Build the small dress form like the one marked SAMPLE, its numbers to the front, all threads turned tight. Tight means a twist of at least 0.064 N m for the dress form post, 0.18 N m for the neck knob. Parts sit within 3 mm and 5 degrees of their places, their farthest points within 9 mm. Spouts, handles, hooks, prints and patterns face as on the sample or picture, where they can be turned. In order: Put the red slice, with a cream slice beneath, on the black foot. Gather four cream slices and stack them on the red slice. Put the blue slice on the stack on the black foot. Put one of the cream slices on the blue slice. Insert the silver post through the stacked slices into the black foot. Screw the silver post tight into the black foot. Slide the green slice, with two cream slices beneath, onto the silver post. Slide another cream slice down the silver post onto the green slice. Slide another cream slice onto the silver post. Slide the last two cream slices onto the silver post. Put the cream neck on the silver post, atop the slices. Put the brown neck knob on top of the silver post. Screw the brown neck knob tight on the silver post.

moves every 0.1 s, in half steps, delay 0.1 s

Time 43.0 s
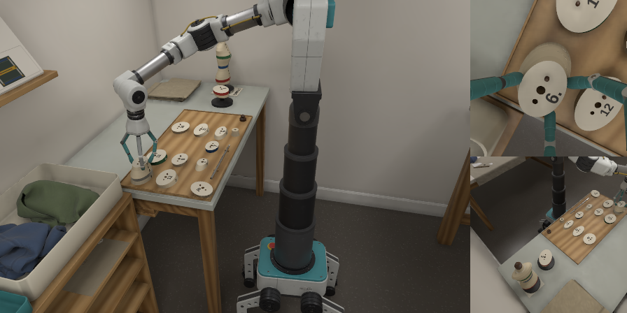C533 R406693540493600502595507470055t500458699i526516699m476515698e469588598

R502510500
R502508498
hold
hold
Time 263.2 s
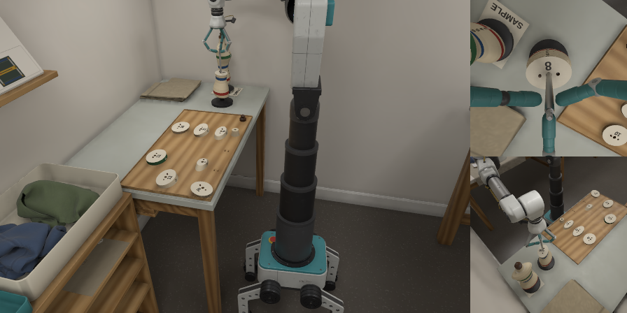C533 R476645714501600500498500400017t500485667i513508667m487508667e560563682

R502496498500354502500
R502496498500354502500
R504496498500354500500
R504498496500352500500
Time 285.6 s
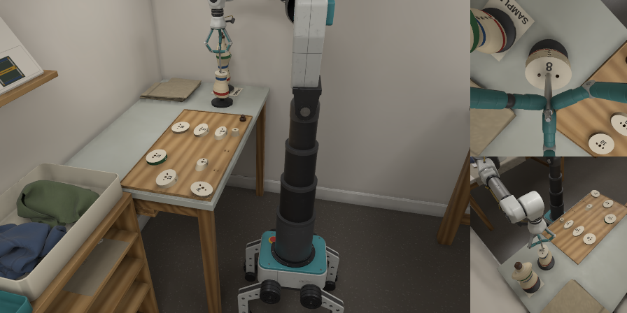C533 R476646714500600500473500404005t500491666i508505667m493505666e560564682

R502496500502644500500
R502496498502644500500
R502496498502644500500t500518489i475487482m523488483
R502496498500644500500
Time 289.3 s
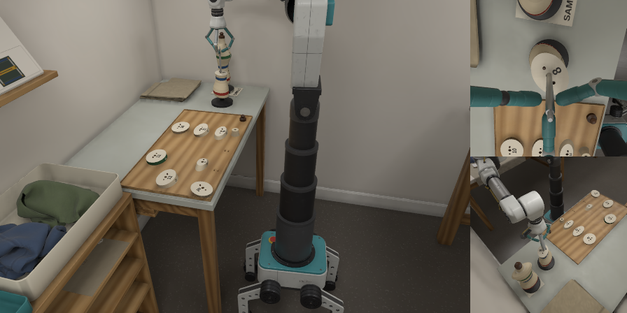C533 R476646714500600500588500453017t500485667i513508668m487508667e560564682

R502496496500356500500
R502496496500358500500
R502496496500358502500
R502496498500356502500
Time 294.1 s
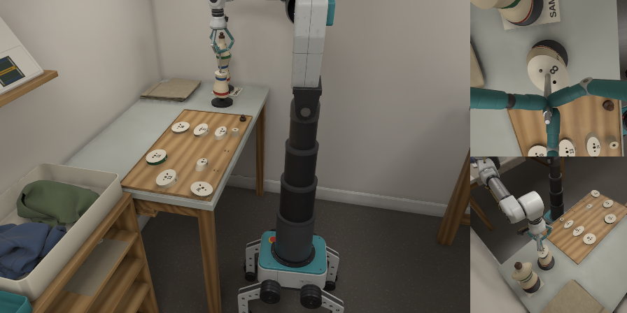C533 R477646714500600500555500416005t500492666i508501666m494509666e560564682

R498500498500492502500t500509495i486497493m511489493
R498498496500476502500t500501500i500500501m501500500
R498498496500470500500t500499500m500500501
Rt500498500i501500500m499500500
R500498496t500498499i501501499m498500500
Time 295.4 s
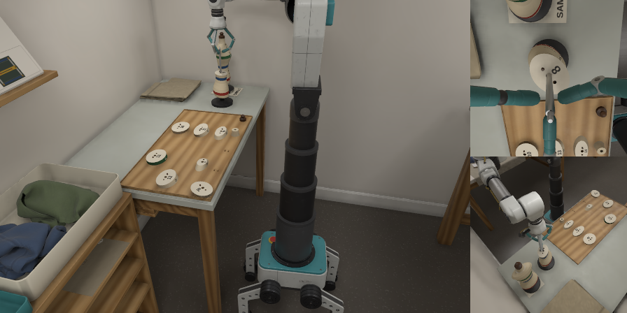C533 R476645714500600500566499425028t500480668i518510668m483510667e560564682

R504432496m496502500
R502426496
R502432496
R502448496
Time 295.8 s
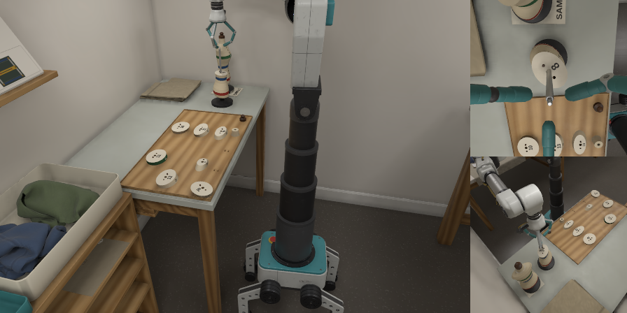C533 R476635714500600500566500424040t500474667i523513667m477513667e560562682

hold
hold
hold
hold
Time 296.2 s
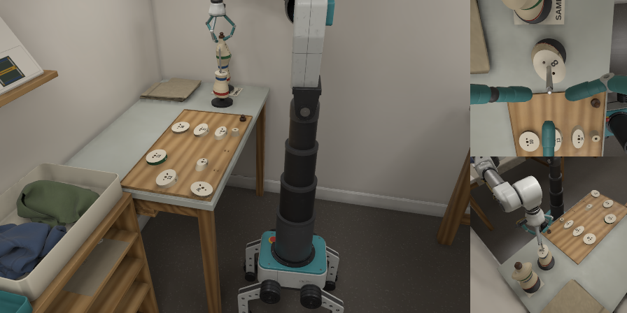C533 R476631714500600500566500425040t500474667i523513667m477513667e560561682

Rt500500501i500500501
Rt500491510i507504510m493504510
Rt500469525i525514525m475514525
Rt500447529i545526530m455526530
Rt500449519i549528519m451528519
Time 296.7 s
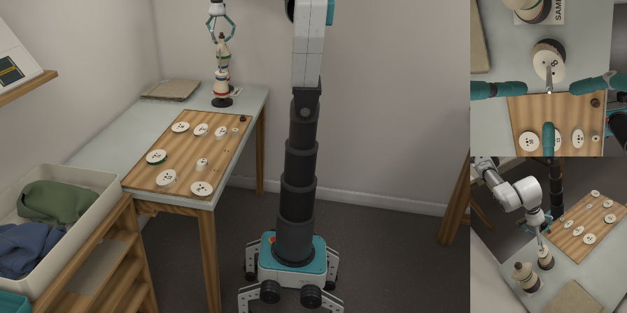C533 R476631714500600500566499425085t500450688i542524688m458524688e560561682

Rt500471506i531518506m469518506
Rt500485500i513508500m487508500
hold
hold
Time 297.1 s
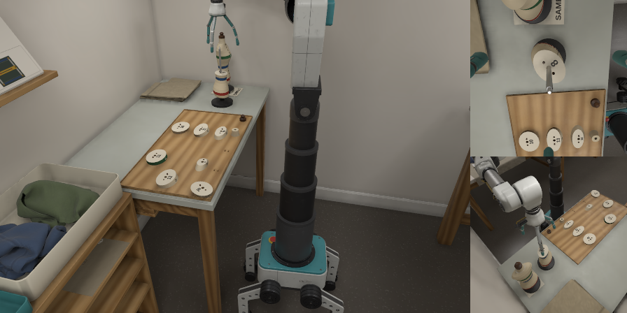C533 R476631714500600500566499425175t500406700i583548700m417548700e560561682

R502472496
R499450488t500503500i497498500m503498500
R483446457502496502500t500508500i492495500m507496500
R467460418502492500500t500511500i490494500m510494500
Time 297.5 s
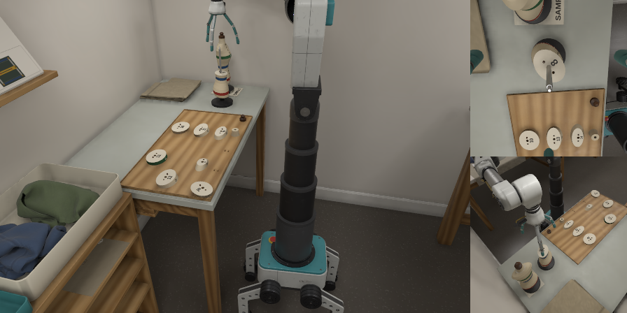C533 R476626714500600500566500425175t500406700i581547700m419547700e560561682

R452480387500488500500t500511499i491495499m509495499e474510500
R445494371500488500500t500511499i491495499m509495499e464516498
R443506365500488500500t500512500i491495500m509494500e456520497
R443518365500486500500t500513500i490494500m511494500e452526495
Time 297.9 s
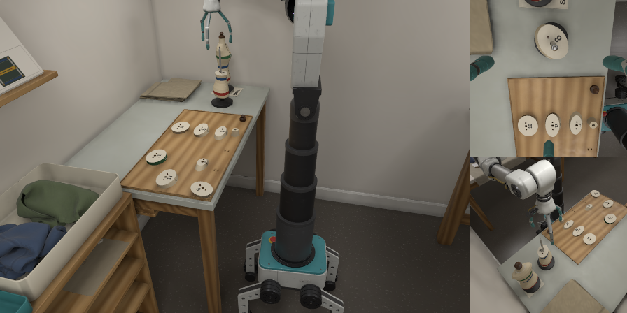C533 R468623696500600500570500429144t500422699i568539699m432540699e555563682

R443530367500486500500t500513500i489494500m511494500
R443544369498488500500t500512500i490494500m510494500
R446556373498488500500t500511500i490494500m510494500
R448564377498488500500t500506500i496497500m505497500
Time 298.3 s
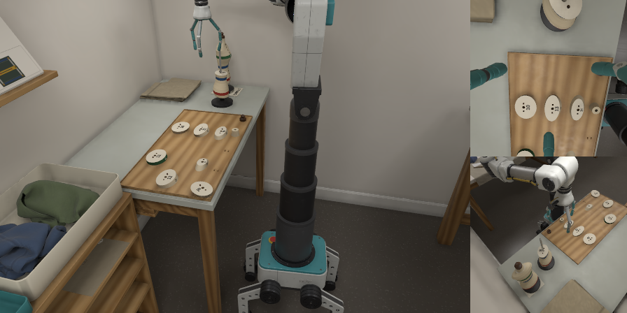C533 R459629675500600501575500434112t500439699i555532699m445532699e545569680

R450570379500488500500t500504500i496498500m504497500
R450572381500488500500t500505500i495497500m505497500
R450574381500488502500t500511500i486492500m514492500
R450572381500488502500t500501500i497499500m503499500
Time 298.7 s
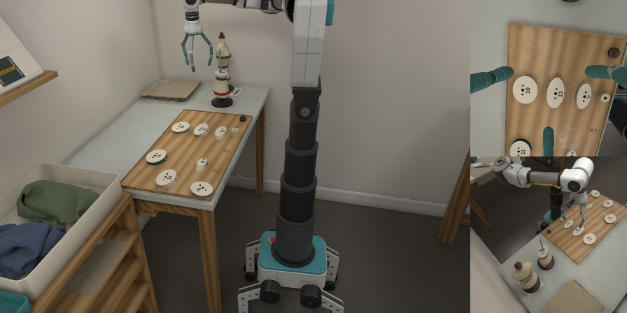C533 R450641656501600501579500439096t500446699i548527699m453527699e534577677

R450572381500488502500t500495500i503502500m496502500
R450572381500488500500i507504500m493504500
R450574381500490500500
R450574381500490500500
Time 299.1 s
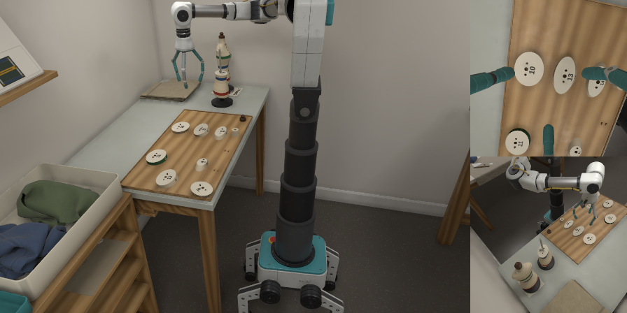C533 R441653637500600501583500445098t500444699i548528700m452527700e521586669

R450572381500490502500
R450572381500488502500
R448572381500488502500
R448572381500488502500
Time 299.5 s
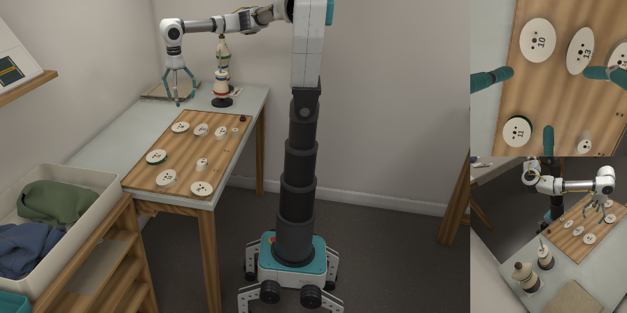C533 R433666618500600501587500450099t500444699i548528700m452528699e509594659

R448572381500488502500
R450572381500488502500
R450572383500488500500
R450572383500488502500
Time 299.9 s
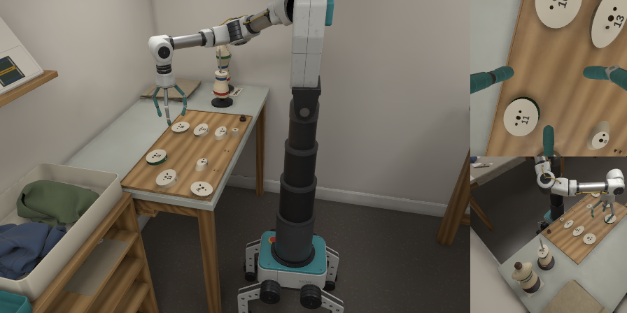C533 R424678599500600501590500456099t500444699i548528700m452528699e497601644

R450572383500490502500
R452572385500490502500
R460570404500490502500
R471564428
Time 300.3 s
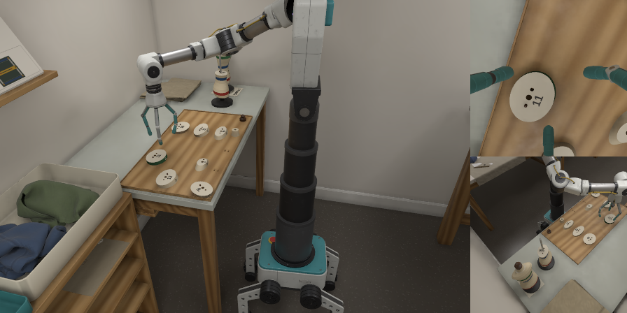C533 R415690580500600501592500461099t500444699i548528700m452528699e488606627

R483544457
hold
hold
hold
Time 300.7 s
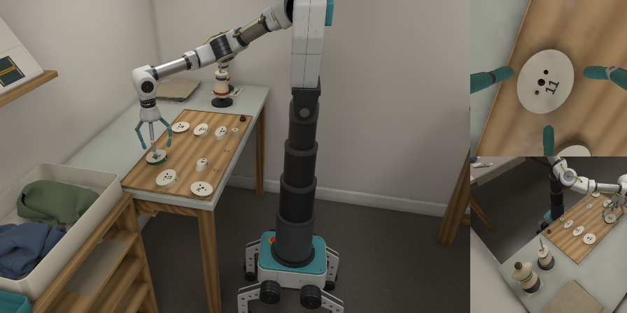C533 R412698573500600501593500464099t500444699i548528700m452528699e486608621

hold
R502516498
R502534498
R502546496
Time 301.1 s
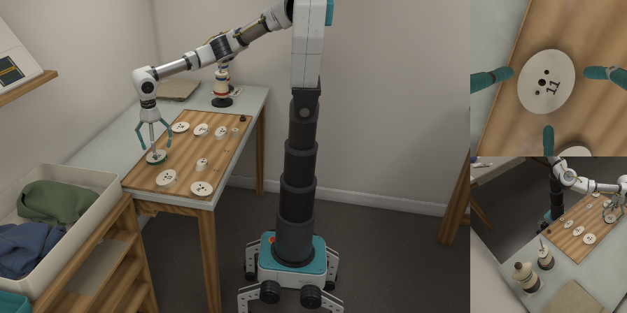C533 R412699573500600501593501464099t500444699i548528700m452528699e486608621

R502542496
R502528496
R502514500
R502504500500498500500
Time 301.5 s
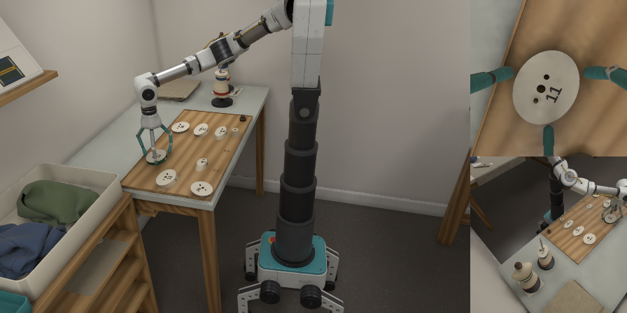C533 R412706573500600500593500464099t500444699i548528700m452528699e486610618

Rt500503500i498499500m503499500
Rt500509500i493496500m507496500
Rt500512500i490494500m510494500
Rt500512500i490494500m510494500
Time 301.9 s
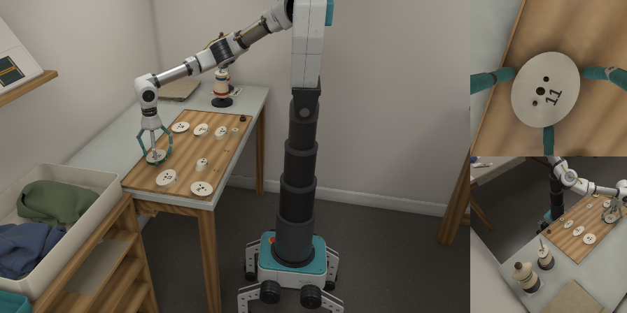C533 R412706573500600500593500464088t500450699i544526700m456525700e486610618

Rt500504500i495497500m505497500
Rt500511499i485491498m515491498
Rt500518497i476485495m524485495
Rt500520497i474484495m526484495
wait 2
R502484498
R502468500
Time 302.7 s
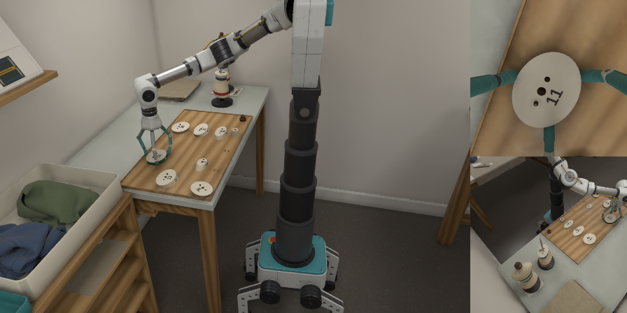C533 R412706573500600500593500464084t500452699i542525699m459525699e486610618

R509444513
R518430531
R532438562
R546458591
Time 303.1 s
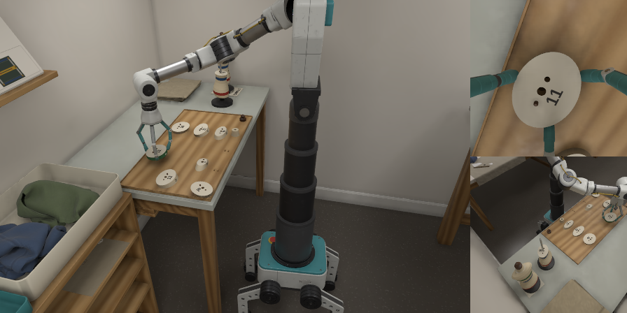C533 R413699575500600500593501464084t500452699i542525699m459525699e487608623

R556478613i476483495m524484495
R560488620
R562490622
R562490622
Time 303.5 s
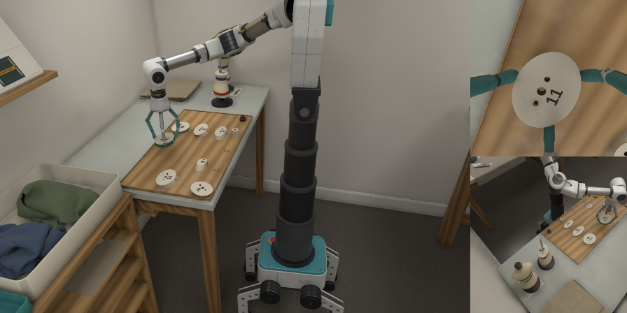C533 R422694594499600500593501464084t500452699i542525699m459525699e499605643

R562490620
R560492618
R551492603
R544494583
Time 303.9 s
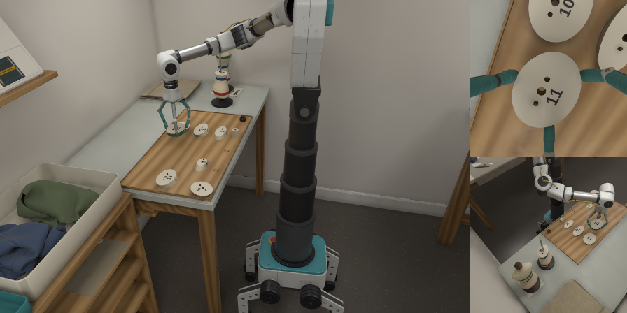C533 R432693614500600500593500464084t500452699i542525699m459525699e511602656

R528494552
hold
hold
R502496500
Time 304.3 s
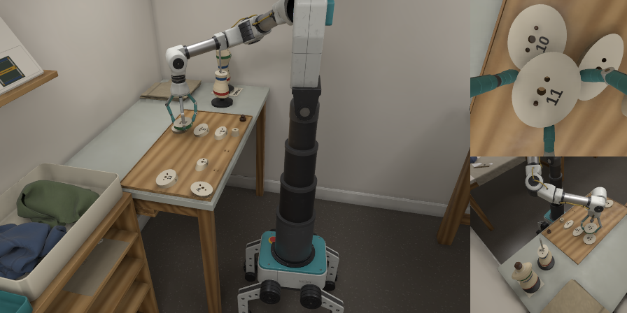C533 R436693623500600500593500464084t500452699i542525699m459525699e515600659

hold
Ri476483496m523483496
hold
R502498498
R502498500
hold
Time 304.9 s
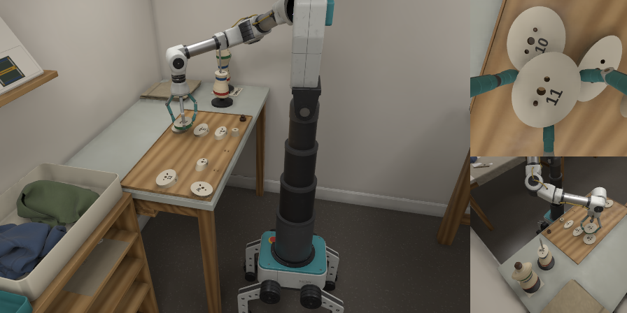C533 R436693624500600500593500464084t500452699i542525699m459524699e515600660

hold
hold
R489504523
R479510545
R468518566500498500500
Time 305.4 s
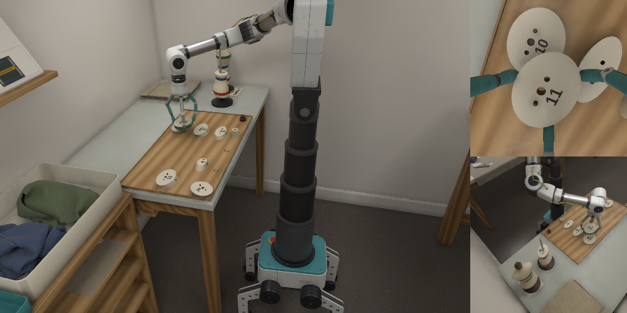C533 R435693626500600500593500464084t500452699i542525699m459524699e515600659

R467522570
R476524554
R486520531
R495516512
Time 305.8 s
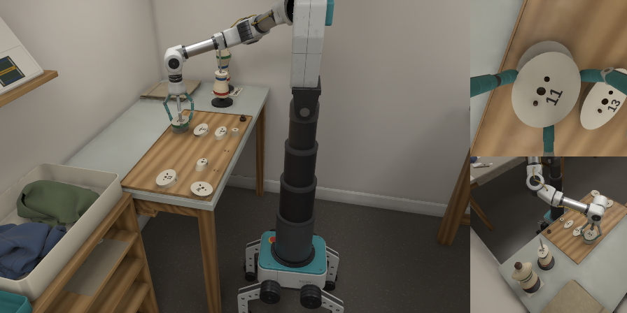C533 R430697636500600500594499465084t500452699i542525699m459524699e513601658

R500512502
R502510500i477482496
R502508498
R502508498
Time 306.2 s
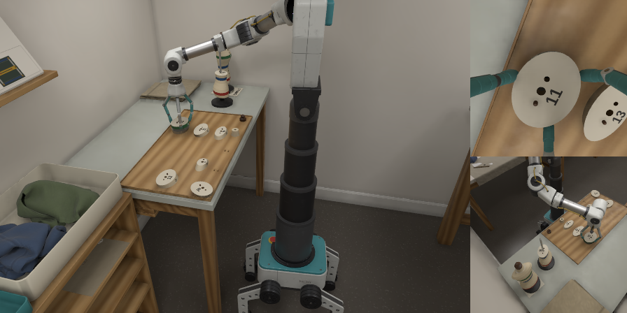C533 R430700637500600500594500465084t500451699i542524699m459524699e513601657

R502508496
R502506498
hold
hold
